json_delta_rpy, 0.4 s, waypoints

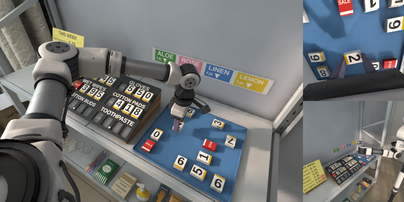R 730 -28 56, 0 1 -100, -100 -6 0, 45. Base. Camera 277 -149 567, 66 36 -66, 50 -87 2

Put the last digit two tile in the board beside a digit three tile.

{"arm": {"position": {"x": -20.1, "y": 67.2, "z": 64.2}, "rotation": {"roll": -1.8, "pitch": -1.8, "yaw": 24.4}, "grip": 0.35}, "base": {"forward": 0.0, "left": 0.1, "turn_left": 0.0}}
